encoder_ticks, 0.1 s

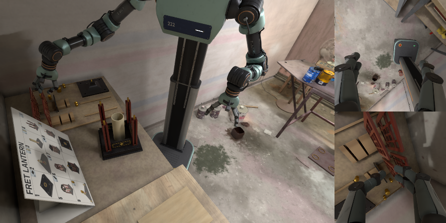R joints 7 44 82 24 -79 57, 478 -598 1034, 17 -35 -92, 45 -81 38, 18, tips 0 -18 145, 12 16 147, -12 17 147. L joints -26 26 137 25 -107 110, 268 283 1057, 0 0 -100, 0 -100 0, 126, tips 0 75 145, 12 -74 147, -12 -74 147. Torso joints 945. Base. Camera 1010 214 1669, -72 -20 -67, -36 93 11
2126,2550,2978,2321,1146,2696,18,0,-18,145,12,16,147,-12,17,147,1756,2349,3609,2331,827,3298,126,0,75,145,12,-74,147,-12,-74,147,945,0,0,2048

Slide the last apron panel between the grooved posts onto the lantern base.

2003,2650,2950,2511,1304,2513,18,0,-18,145,12,17,147,-12,17,147,1761,2346,3605,2330,824,3295,126,0,75,145,12,-74,147,-12,-74,147,945,0,0,2048
